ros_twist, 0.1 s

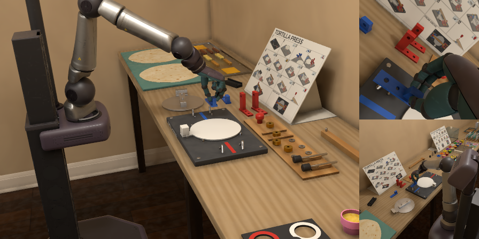R 531 -206 101, 0 0 -100, 100 6 0, 9, tips 15 36 124, 24 60 125, 6 59 126, -10 43 56, -22 42 51. Base. Camera 34 -1705 682, 22 90 -39, 96 -26 -7

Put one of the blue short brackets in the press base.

twist: {linear: {x: -0.001, y: -0.001, z: -0.012}, angular: {x: 0.00, y: 0.00, z: 0.00}}
gripper: {position: 0.000}
thumb: {thumb_x: 0.000, thumb_y: 0.000, thumb_z: 0.000}
index: {index_x: 0.000, index_y: 0.000, index_z: 0.000}
middle: {middle_x: 0.000, middle_y: 0.000, middle_z: 0.000}
ring: {ring_x: 0.000, ring_y: 0.000, ring_z: 0.000}
little: {little_x: 0.000, little_y: 0.000, little_z: 0.000}
cmd_vel: {linear: {x: 0.000, y: 0.000}, angular: {z: 0.00}}
